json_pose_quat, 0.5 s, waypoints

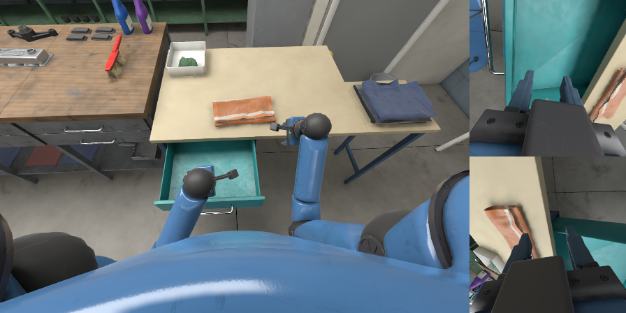R 512 -230 910, 50 8 -86, -86 -1 -51, 57. L 352 70 872, 40 -2 -92, 92 1 40, 45. Base. Camera 95 -4 1511, 48 -3 -88, -6 -100 0
{"right": {"position": [0.512, -0.230, 0.910], "rotation": [0.212, -0.692, 0.672, -0.159], "gripper": 0.057}, "left": {"position": [0.352, 0.070, 0.872], "rotation": [0.149, 0.689, 0.696, 0.137], "gripper": 0.045}, "base": [0.000, 0.000, 0.000]}

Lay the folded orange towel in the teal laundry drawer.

{"right": {"position": [0.552, -0.224, 0.903], "rotation": [0.199, -0.703, 0.666, -0.146], "gripper": 0.060}, "left": {"position": [0.436, 0.059, 0.880], "rotation": [0.164, 0.684, 0.697, 0.139], "gripper": 0.051}}
